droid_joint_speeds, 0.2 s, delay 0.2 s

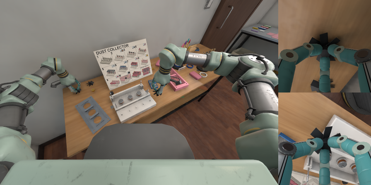R joints 88 33 -91 104 -122 104 99, 479 -121 130, -3 6 -100, -49 87 7, 11, tips 0 -12 145, 13 7 146, -12 7 146. L joints 69 47 -70 47 -134 100 47, 574 503 22, 0 0 -100, 19 98 0, 12, tips 0 15 146, 12 -6 146, -12 -6 145. Torso joints 344. Base. Head 0 52. Camera 102 1 592, 61 0 -79, 0 -100 0

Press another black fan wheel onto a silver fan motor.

[0.00, 0.00, 0.00, 0.01, 0.00, 0.00, 0.00, 1.00, 0.000, 0.000, 0.000, 0.000, 0.000, 0.000, 0.000, 0.000, 0.000, 0.14, 0.12, -0.08, 0.34, -0.03, 0.21, -0.02, 1.00, 0.000, 0.000, 0.000, 0.000, 0.000, 0.000, 0.000, 0.000, 0.000, 0.000, 0.000, 0.000, 0.00, 0.00, 0.00]
